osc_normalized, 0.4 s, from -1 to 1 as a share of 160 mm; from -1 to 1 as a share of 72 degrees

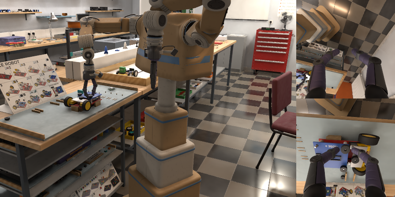R 323 -304 90, 0 0 -100, 86 51 0, 30, tips 0 -24 146, 0 23 147. L 308 308 301, 0 -1 -100, 63 78 0, 31, tips 0 24 146, 0 -23 147. Base. Camera 907 1163 588, -53 -79 -32, -83 55 2

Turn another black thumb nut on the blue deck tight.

[0.002, 0.003, 0.002, 0.003, -0.002, 0.633, 0.52, 0.000, 0.000, 0.000, 0.000, 0.000, 0.000, 0.000, 0.000, 0.000, 0.000, 0.000, 0.000, 0.51, 0.000, 0.000, 0.000, 0.000, 0.000, 0.000, 0.000, 0.000, 0.000]
